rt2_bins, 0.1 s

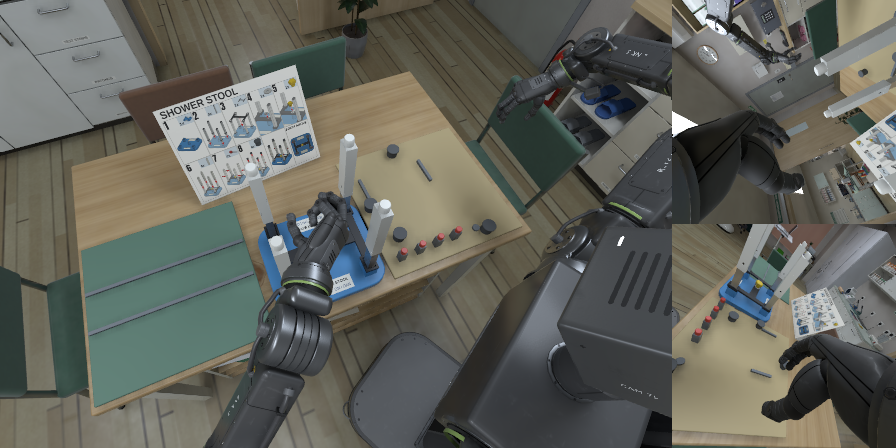R 314 -586 1042, 0 -1 -100, 74 67 -1, 52, tips 12 7 104, 20 72 106, 5 72 105, -9 34 56, -18 32 50. L 455 37 1230, 90 -37 -24, 35 93 -13, 43, tips 12 -12 104, 20 -66 105, 6 -67 106, -9 -34 55, -18 -33 50. Base. Camera 261 219 1683, 29 -37 -88, -77 -64 2

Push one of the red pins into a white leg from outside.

0 128 128 128 128 128 128 91 128 128 128 128 128 128 128 128 128 128 128 128 128 128 128 125 123 133 126 132 132 120 128 128 128 128 128 128 128 128 128 128 128 128 128 128 128 128 128 128
